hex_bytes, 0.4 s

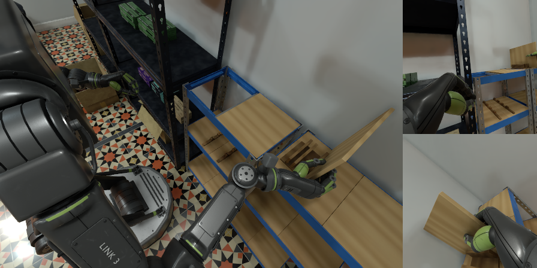R 346 418 198, 80 0 60, 60 0 -80, 5, tips 16 39 122, 21 59 125, 4 60 124, -13 58 122, -28 59 109. L -250 542 570, 76 59 -27, -64 61 -47, 0, tips 14 -42 123, 21 -51 125, 4 -49 125, -12 -51 122, -28 -53 110. Base. Camera 828, 4 83 56, 100 -5 0

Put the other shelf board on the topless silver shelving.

9DE7F67FF7FF8007E4FFF80483D7E38067CB7EE8007E97FB80A7DD7F08017F48007FF7FD805800800800FFF800800800800800800800800800800800800800800800800800800
